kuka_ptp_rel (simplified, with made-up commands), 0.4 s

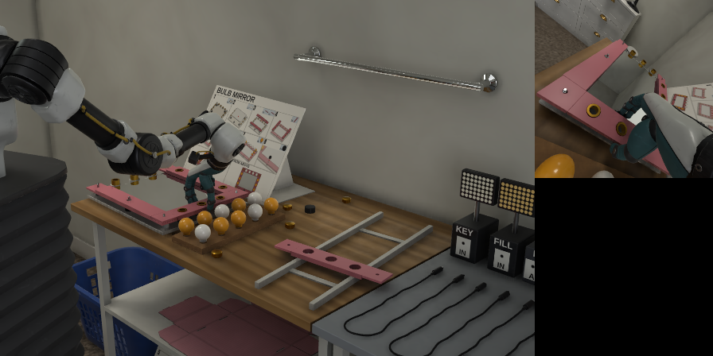R joints 43 7 52 41 -83 -74, 582 -201 45, 0 0 -100, 37 93 0, 57, tips 15 10 124, 24 83 125, 6 83 125, -10 40 66, -22 40 59. Torso joints 399. Base. Camera -1033 -1138 779, 86 39 -34, 41 -91 -1

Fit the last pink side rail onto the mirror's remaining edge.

PTP_REL {A1 -5.60, A2 4.43, A3 15.90, A4 2.58, A5 -5.13, A6 11.04}
GRIP(57.2)
SET_little({little_x -0.3, little_y -0.5, little_z 1.1})
